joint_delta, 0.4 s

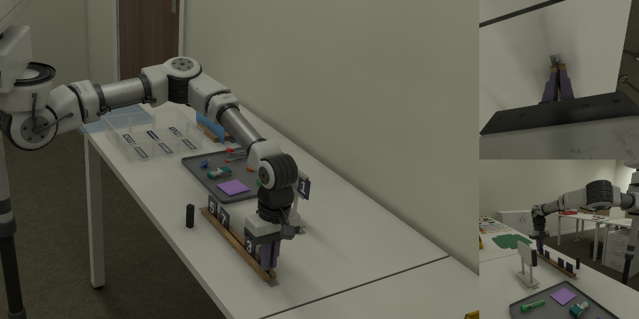R joints -32 98 103 95 83 76 3, 761 -129 41, 1 0 -100, -90 -43 -1, 7. Torso joints 571. Camera 571 -1238 846, 9 89 -45, 100 -7 7

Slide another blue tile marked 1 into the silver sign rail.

R498508492502492507501493
